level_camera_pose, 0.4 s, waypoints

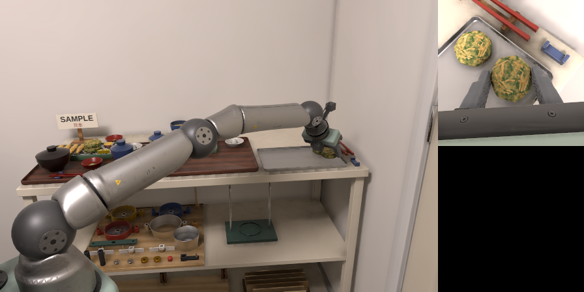R 352 469 1099, 45 74 49, 74 0 -68, 54. Base. Camera 1333, -1 37 93, 100 4 0
R588617525545574549574500432054 B500500500

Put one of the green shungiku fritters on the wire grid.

R587611525545574549574500432054
